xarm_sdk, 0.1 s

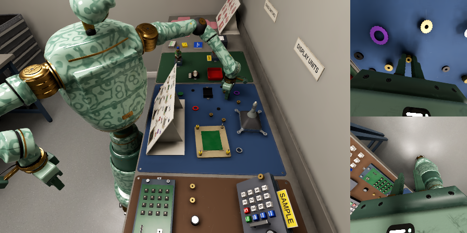R 340 -371 252, 0 0 -100, -95 -31 0, 25. L 307 599 15, 0 0 -100, 32 -95 0, 15. Base. Camera 841 -263 848, -55 44 -71, 67 74 -5
right.set_servo_cartesian([339.7, -371.3, 252.0, 180.0, 0.0, -71.8])
right.set_gripper_position(194)
left.set_servo_cartesian([306.7, 599.0, 15.1, -179.8, 0.0, 18.6])
left.set_gripper_position(117)
base.move(0.0, 0.0, 0.0)

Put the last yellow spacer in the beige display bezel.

right.set_servo_cartesian([339.9, -371.5, 251.9, 180.1, 0.0, -71.8])
left.set_servo_cartesian([308.3, 597.2, 23.7, -179.8, 0.0, 18.6])
left.set_gripper_position(75)
